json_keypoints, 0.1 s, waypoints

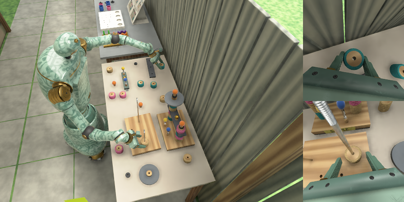R 600 -394 75, 59 25 -76, 39 -92 0, 74. L 733 361 70, 61 -21 -76, -31 -95 0, 54. Base. Camera 686 -1022 1309, -2 62 -79, 100 3 0
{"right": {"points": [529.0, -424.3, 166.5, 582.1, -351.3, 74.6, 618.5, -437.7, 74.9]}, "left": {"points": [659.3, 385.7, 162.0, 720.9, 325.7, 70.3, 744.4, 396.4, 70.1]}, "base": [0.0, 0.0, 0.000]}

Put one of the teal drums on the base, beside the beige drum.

{"right": {"points": [517.0, -428.1, 180.8, 571.3, -356.0, 88.9, 606.3, -442.9, 89.2]}, "left": {"points": [643.8, 344.1, 186.2, 708.1, 291.7, 94.1, 726.4, 350.9, 94.0]}, "base": [0.2, 0.3, -0.001]}
